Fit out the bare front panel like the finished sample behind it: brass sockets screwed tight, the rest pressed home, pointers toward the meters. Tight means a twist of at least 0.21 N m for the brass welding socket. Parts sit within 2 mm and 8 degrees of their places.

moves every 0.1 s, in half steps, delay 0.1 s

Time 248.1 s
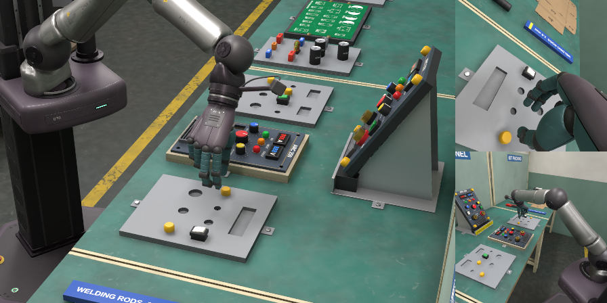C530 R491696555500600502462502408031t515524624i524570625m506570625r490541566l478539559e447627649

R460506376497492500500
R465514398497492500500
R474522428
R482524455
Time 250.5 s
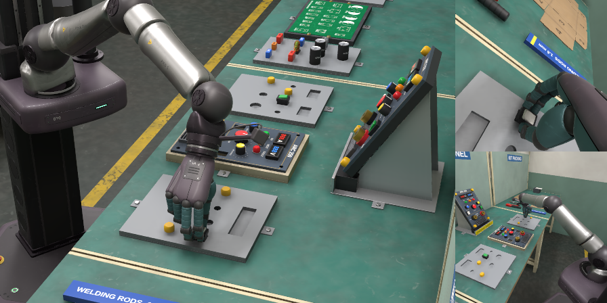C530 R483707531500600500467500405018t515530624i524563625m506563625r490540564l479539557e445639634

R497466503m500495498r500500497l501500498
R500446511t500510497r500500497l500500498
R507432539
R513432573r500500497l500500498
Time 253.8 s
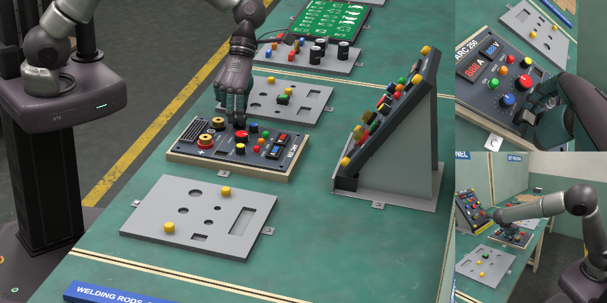C530 R504701631501600497466498406018t515530624i523563625m506563625r490542556l478541551e439612695

R497508500
R499510501
hold
hold
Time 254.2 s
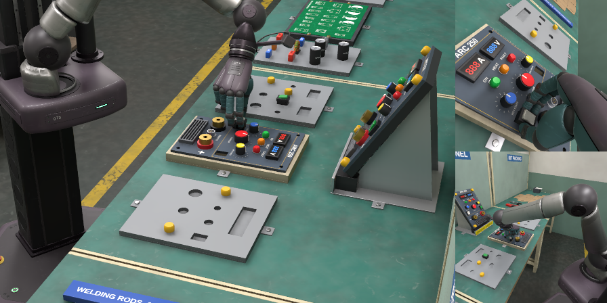C530 R504703631501600497466497406018t515530624i523563625m506563625r490542556l478541551e439612696

R497500500
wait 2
R497502500
R497504500t500508498i500496499m500497499
Rt500503500i500499500m500499500
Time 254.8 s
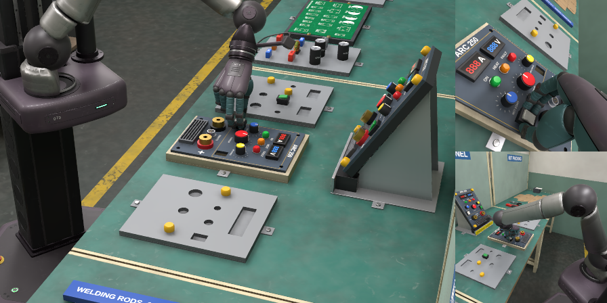C530 R504704631501600497466497406018t515530624i523563625m506563625r490542556l478541551e440613696

R497504500t500499500i500501500m500501500
Rt500497500i500503500m500503500
Rt500497500i500504500m500504500
Rt500497500m500503500
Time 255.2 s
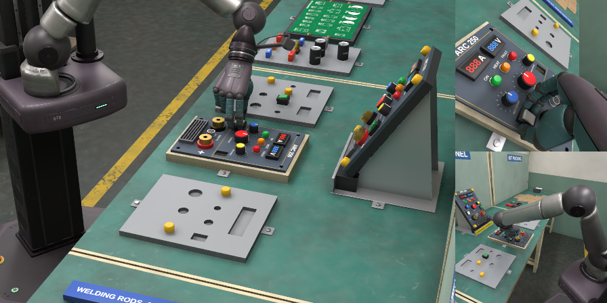C530 R504704630501600497466497406022t515528624i524565626m507566625r490542556l478541551e440613696

hold
Rt500497500
R499498501t500497500
hold
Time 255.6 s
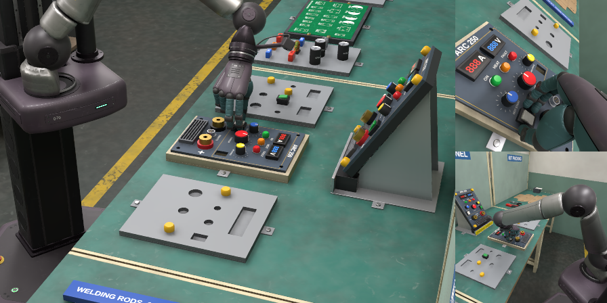C530 R504704630501600497466498406025t515527624i524567626m507568625r490542556l478541551e440613696

hold
R499496501t500500501i500501500r500498503l500499503
R497494500r500498506
R497486500m500501500r500500505l501497504
R499476501t501499500i500502500m500502500r500500503l501499504
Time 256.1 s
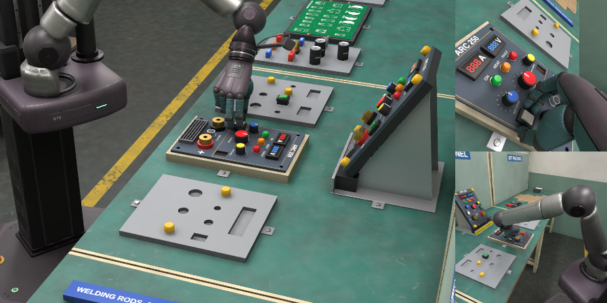C530 R504704631501600497466497406028t514525625i524568626m507568625r490540560l478540554e440613696

R507460513r500500502l500499504
R518452528r500500502
R540460557r500500502l500500502
R558474584501500501500r500500502
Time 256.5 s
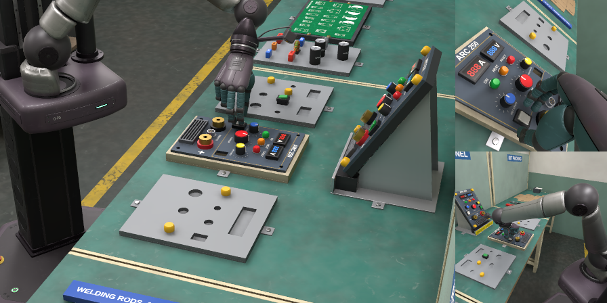C530 R506698633501600497466497406030t515524625i524570626m507569625r490541563l478539558e438612697

R573488603503498500500r500500502l501500501
R580496613503498500500
R582498617503498500500
R580500616
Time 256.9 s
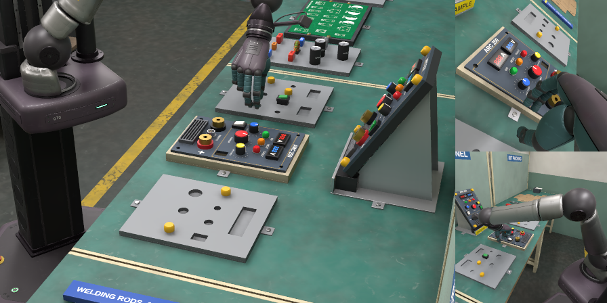C530 R518696649501600498466498406030t515524624i524570626m507569625r490541565l479539559e444617701

R573506603503500500500
R560514585503500500500
R541522561
R525524538503498500500
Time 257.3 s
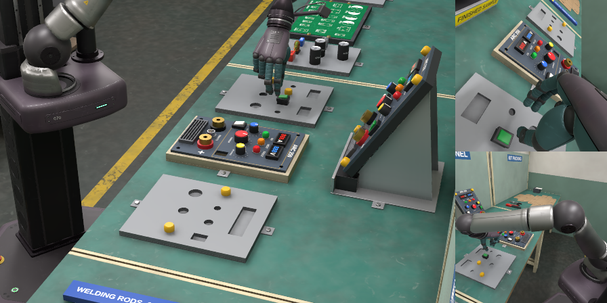C530 R529697665500600499467499406030t515524624i524570626m507569625r490541565l479539559e451626705

R512518520
hold
R500504503
hold
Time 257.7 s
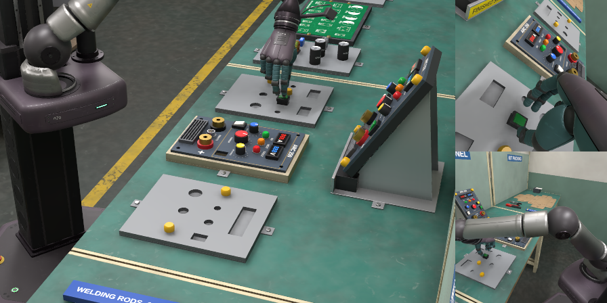C530 R532700668500600500467500406030t515524624i524570626m507569625r490541565l479539559e452628705

hold
hold
R497512500
R497524500t500501500i500498500
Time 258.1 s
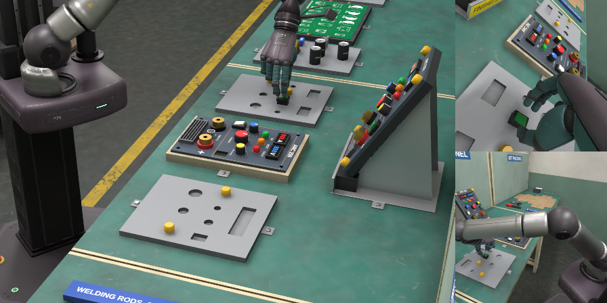C530 R532701668500600500467500405030t515524624i524570626m507569625r490541565l479539559e452628705

R497532500t500506499i500496499m500498499l500500499
R497530500t500505500i500494500m500496500l500500501
R499522499t500504500i500494500m500496500l500500501
Rt500503500i500495500m500496500
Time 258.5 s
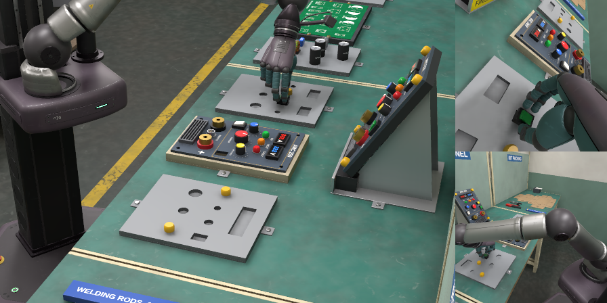C530 R532706668500600500467500405021t515529624i524564626m507566625r490541566l479539560e453629706

R497506500t500504500i500499499m500496500
Rt500499500m500496501
R497504500t500501500i500499500m500501500l500500499
Rt500505499i499496500m500499499
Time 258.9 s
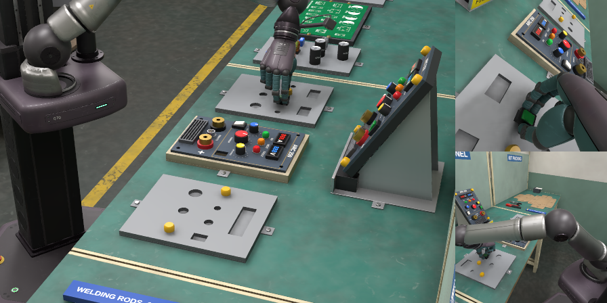C530 R532707668500600500467500405020t515528625i524564625m507563626r490541566l479539560e454630706

Rt501511497i499494499m499498498r500500497l501500497
R497498500t501512496i499494498m499495498
R497494500t501511497r500500497l501501497
R497486500t501511497i499493498r500500497l501500497
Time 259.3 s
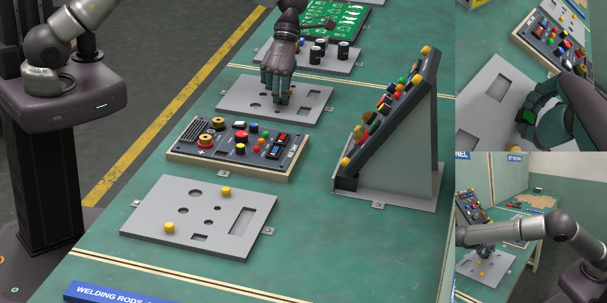C530 R532707668500600500467500405018t515530624i524563625m506564625r490541563l479539557e454630706

R496466499
R493446490r500500497l500500498
R479432467
R462432436r500501497l500500498
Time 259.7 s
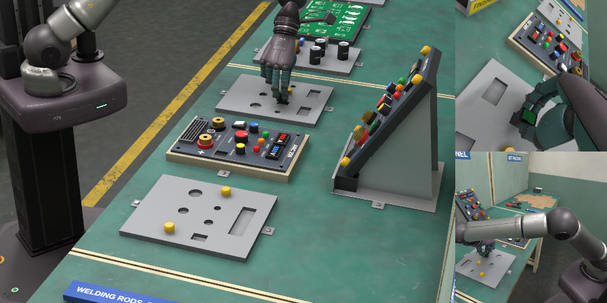C530 R531701667500600500467500405018t515530624i524562625m506564625r490540560l479539554e452627705

R443446407
R431464387r499501498l500501498
R425480376
R422492370
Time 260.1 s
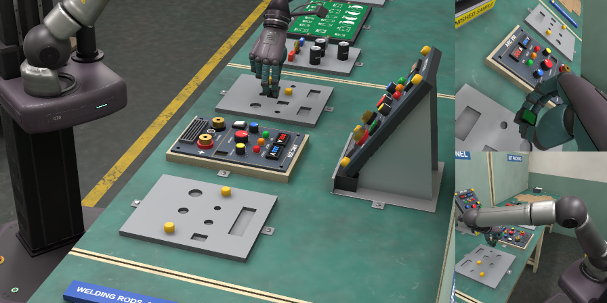C530 R522694650500600500467500405018t515530624i524562625m506564625r490541557l479540552e445618699

R421496369r500501499l500501499
R421498369
R421498369
R421498369
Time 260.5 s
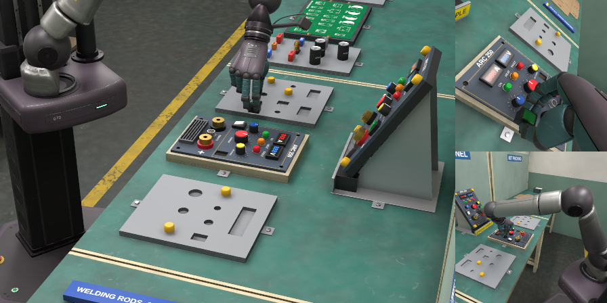C530 R510694629500600500467500405018t515530624i524562625m506564625r490542556l478541551e440612692

R421498369
R422502370
R432514388
R444528411
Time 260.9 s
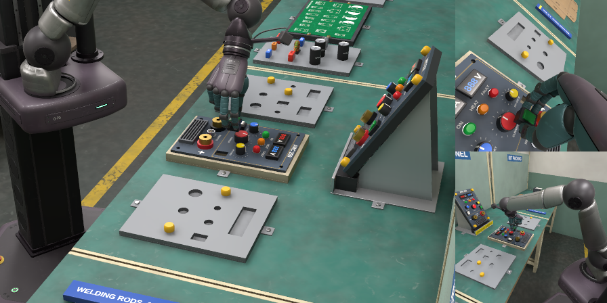C530 R498694609500600500467500405018t515530624i524562625m506564625r490542556l478541551e438610685

R465534444
R478536471
R490524488
R494514497
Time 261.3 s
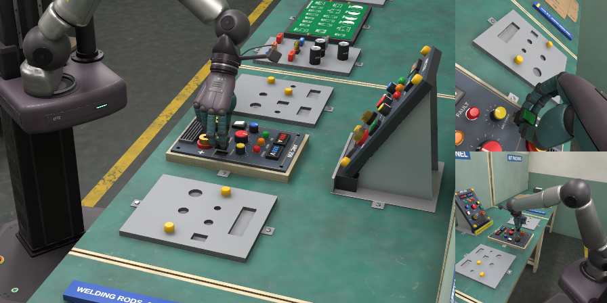C530 R494699602500600500467500405018t515530624i524562625m506564625r490542556l478541551e439611682

hold
hold
hold
R499500501496504502500
R500500503493508502500
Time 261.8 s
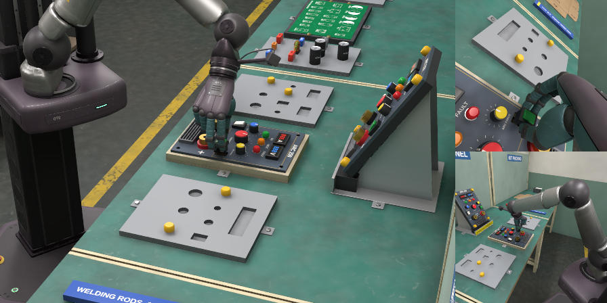C530 R493700601500600500467500405018t515530624i524562625m506564625r490542556l478541551e439611682

R500502503
R499504501496504502500
R497506500499502501500
R497508500
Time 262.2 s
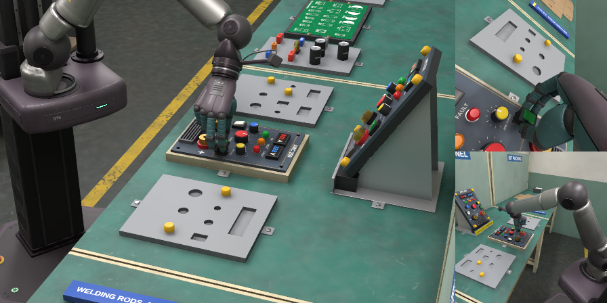C530 R494701602499600497464497407018t515530624i524562625m506564625r490542556l478541551e441612683

R499510501
R499510501
hold
hold
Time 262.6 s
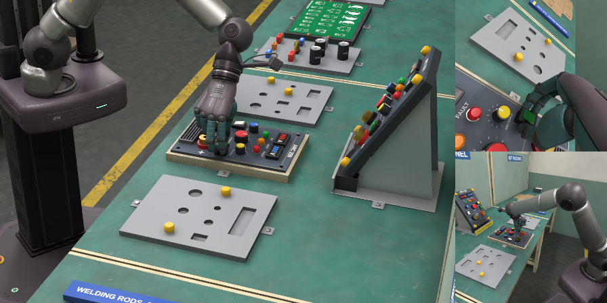C530 R494703602498600497464497407018t515530624i524562625m506564625r490542556l478541551e442613683

R497500500
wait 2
R497502500
R497506500t501508498i499494498m500497499
Rt500503500i500498500m500499500
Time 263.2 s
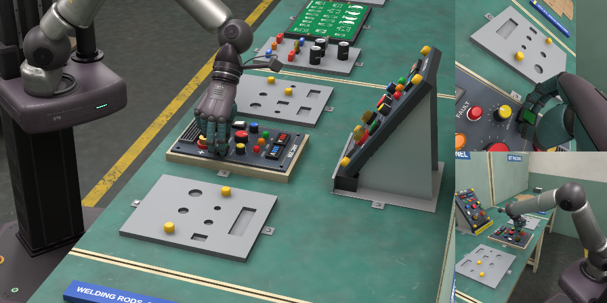C530 R494703602498600497464497407018t515530624i524562625m506564625r490542556l478541551e442614683

R497504500t500499500i500501500m500501500
Rt500497500i500503500m500503500
Rt500497500i500504500m500504500
Rt500497500
